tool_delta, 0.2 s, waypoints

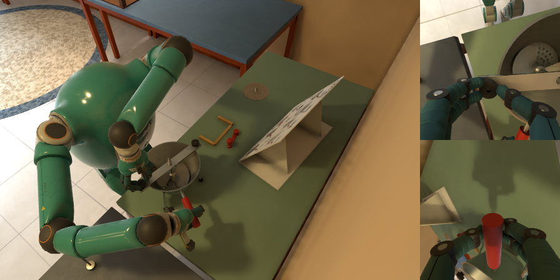R -65 836 365, 37 80 48, -74 56 -38, 7, tips 0 -11 145, 12 10 146, -12 18 146. L -240 793 468, -1 100 0, 80 1 60, 18, tips 0 18 144, 12 -17 146, -12 -18 146. Base. Camera 967, -2 78 62, 100 2 0

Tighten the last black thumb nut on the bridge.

R499499499500500500493t500502499i500497499m500495499 L500500500500500549485t500491497i500505499m500507498 B500500500
